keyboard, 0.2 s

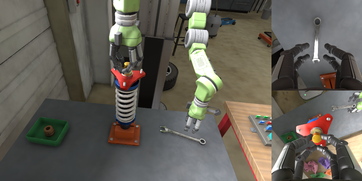R -16 313 479, 1 100 -1, 90 -1 -43, 14, tips 18 -15 145, 18 16 144, -18 4 145, -18 -4 145. L 303 625 491, 0 100 0, -34 0 -94, 40, tips 18 28 146, 18 -28 146, -18 -28 146, -18 28 146. Base. Camera 726, 4 65 76, 100 -6 0

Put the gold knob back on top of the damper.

R> r5 x14
